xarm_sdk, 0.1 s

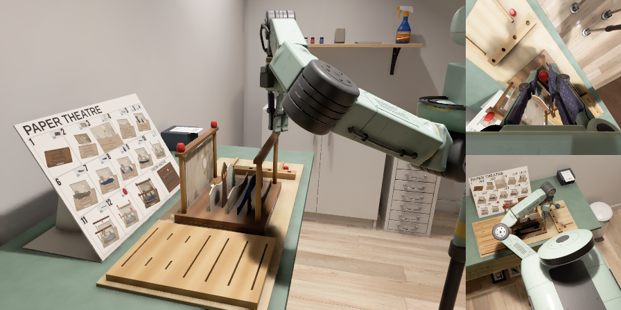R 601 -105 1020, 0 0 -100, -77 64 0, 20. Base. Camera 466 799 1229, 26 -92 -31, -96 -27 0
arm.set_servo_cartesian([601.3, -104.8, 1019.6, 179.8, 0.0, -130.0])
arm.set_gripper_position(144)
base.move(0.0, 0.0, 0.0)

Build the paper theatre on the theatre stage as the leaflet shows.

arm.set_gripper_position(304)
